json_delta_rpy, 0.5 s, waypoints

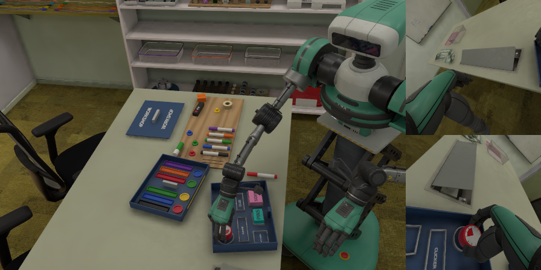R 674 -31 53, 0 0 -100, 92 38 0, 43, tips 15 17 124, 24 74 125, 6 76 125, -10 43 56, -22 42 51. L 552 294 246, 1 0 -100, -100 0 -1, 96, tips 15 12 123, 21 -106 124, 4 -106 125, -13 -107 122, -28 -104 102. Base. Camera 1216 642 1196, -45 -63 -63, -78 62 -6

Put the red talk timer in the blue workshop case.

{"right": {"position": {"x": -2.0, "y": -0.2, "z": -22.1}, "rotation": {"roll": 0.0, "pitch": -0.1, "yaw": 0.0}, "grip": 0.44, "thumb": {"thumb_x": -0.4, "thumb_y": -0.2, "thumb_z": 0.1}, "index": {"index_x": 0.0, "index_y": 1.2, "index_z": 0.1}, "middle": {"middle_x": 0.0, "middle_y": 1.0, "middle_z": 0.1}, "ring": {"ring_x": 0.6, "ring_y": -1.3, "ring_z": 0.1}, "little": {"little_x": 1.1, "little_y": -1.7, "little_z": 1.5}}, "left": {"position": {"x": -0.5, "y": -0.7, "z": 0.7}, "rotation": {"roll": 0.1, "pitch": 0.6, "yaw": 0.1}}, "base": {"forward": 0.1, "left": -0.3, "turn_left": 0.0}}
